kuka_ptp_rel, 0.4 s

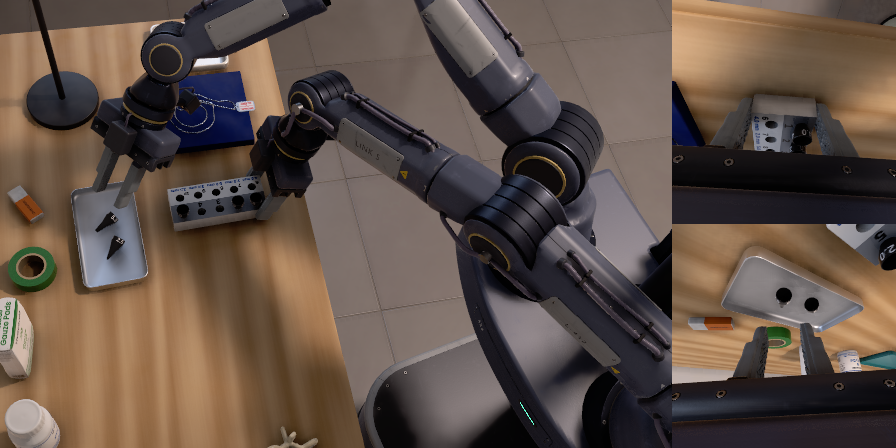R joints 52 45 34 74 -9 38 -63, 603 -436 910, 53 31 -79, -50 87 0, 31. L joints -64 95 1 26 -29 68 65, 396 -392 860, 34 -5 -94, 15 99 0, 60. Torso joints 515. Camera 665 220 1941, -28 -42 -86, -91 39 11

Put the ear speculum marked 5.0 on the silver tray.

R: PTP_REL {A1 -10.58, A2 -6.54, A3 -7.31, A4 -5.05, A5 -5.65, A6 14.07, A7 11.14}
L: PTP_REL {A1 -0.01, A2 0.15, A3 0.02, A4 -0.29, A5 0.01, A6 0.16, A7 -0.07}
L: GRIP(53.6)
